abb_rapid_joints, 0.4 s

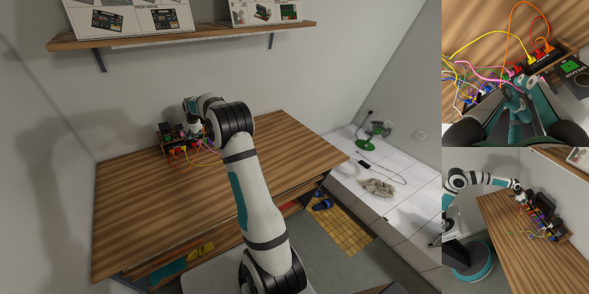R joints 1 41 76 1 45 -2, 781 -9 210, 32 0 -95, 95 2 32, 26, tips 0 28 99, 8 -2 146, 11 12 147, -11 13 147, -10 -1 148. Torso joints 683. Base. Camera 19 153 835, 67 -30 -68, -41 -91 0
MoveAbsJ [0.9,40.5,75.6,0.6,45.3,-2.2], vmax, fine, tool0;
g_MoveTo 25.5;
Set_thumb [0.0,28.0,99.0];
Set_index [8.1,-2.2,146.3];
Set_middle [11.3,12.4,146.9];
Set_ring [-11.3,13.4,147.4];
Set_little [-9.6,-0.8,147.8];
Set_torso [683.0];
Set_base [0.0,0.0,0.0];

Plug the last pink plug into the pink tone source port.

MoveAbsJ [-0.6,43.7,69.3,-0.4,45.0,1.3], vmax, fine, tool0;
g_MoveTo 10.5;
Set_thumb [0.0,27.9,99.1];
Set_index [2.4,-0.1,142.8];
Set_middle [1.3,7.5,142.0];
Set_ring [-2.0,9.3,142.9];
Set_little [-2.2,3.0,143.4];
Set_base [0.0,-0.1,0.0];
